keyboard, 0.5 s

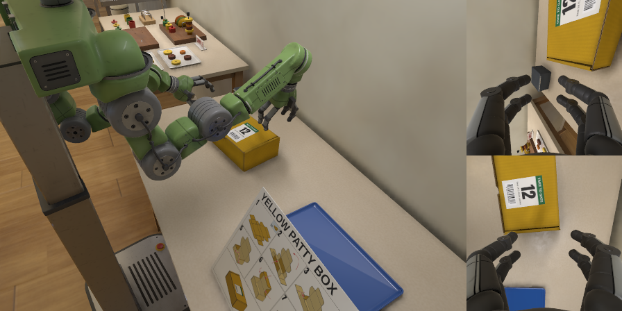R 148 617 926, -13 97 21, 85 0 53, 85, tips 18 -51 147, 18 51 147, -18 51 147, -18 -51 147. L -108 618 1102, 70 53 48, -43 85 -30, 43, tips 19 30 147, 18 -30 147, -18 -30 147, -18 30 147. Base. Camera 1618, 0 65 76, 100 0 0

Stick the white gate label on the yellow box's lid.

esc
